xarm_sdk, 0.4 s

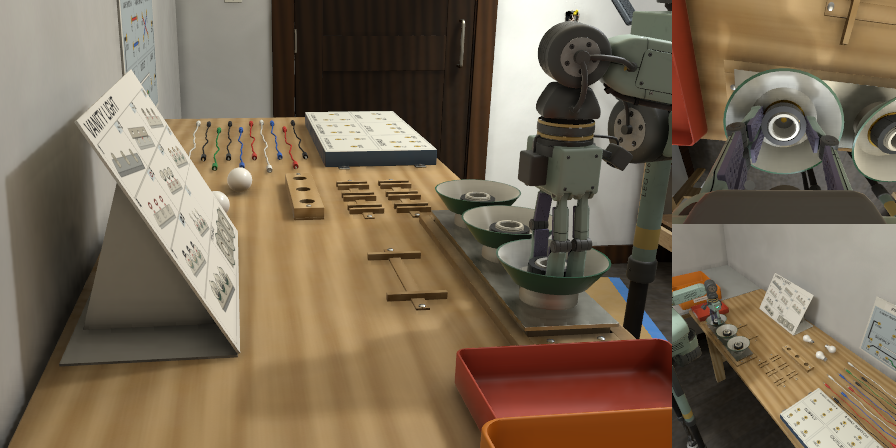R 556 272 926, 0 0 -100, -3 -100 0, 52. Base. Camera 1029 1040 1253, -24 -92 -31, -97 25 1
arm.set_servo_cartesian([556.3, 272.4, 926.2, 180.0, 0.0, -1.5])
arm.set_gripper_position(370)
base.move(0.0, 0.0, 0.0)

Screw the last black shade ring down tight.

arm.set_servo_cartesian([556.3, 272.3, 926.2, 179.6, -0.1, 26.1])
arm.set_gripper_position(476)
base.move(0.2, 0.0, 0.0)
